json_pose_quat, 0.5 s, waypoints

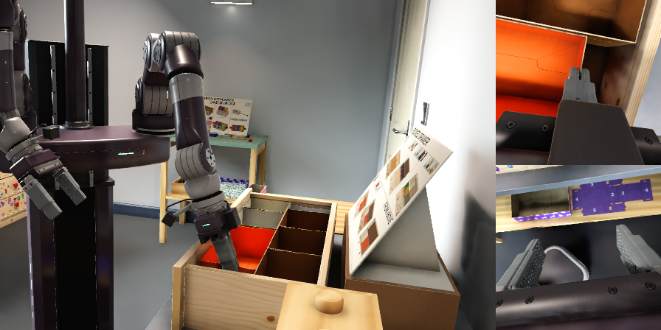R 297 -109 191, 42 49 -76, 75 -66 0, 94. L 563 144 105, 28 25 -93, 68 -73 1, 1. Base. Camera 1271 -317 498, -81 55 -21, 55 83 6
{"right": {"position": [0.297, -0.109, 0.191], "rotation": [0.143, -0.855, -0.389, -0.312], "gripper": 0.094}, "left": {"position": [0.563, 0.144, 0.105], "rotation": [0.068, -0.913, -0.360, -0.179], "gripper": 0.001}, "base": [0.000, 0.000, 0.000]}

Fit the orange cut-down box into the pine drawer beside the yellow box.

{"left": {"position": [0.558, 0.148, 0.094], "rotation": [0.068, -0.913, -0.359, -0.179], "gripper": 0.000}}
